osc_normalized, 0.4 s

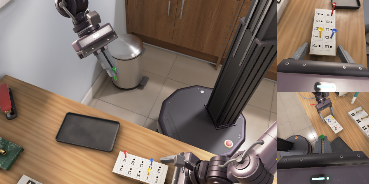R 511 172 251, -34 62 -71, 88 48 0, 4. L 432 414 17, 59 -37 -72, -53 -85 0, 86. Camera 558 636 782, -15 -57 -81, -97 25 0

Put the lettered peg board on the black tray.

[0.000, 0.000, 0.000, 0.000, 0.000, 0.000, 1.00, -0.001, 0.005, -0.001, -0.005, 0.002, 0.001, 0.17]
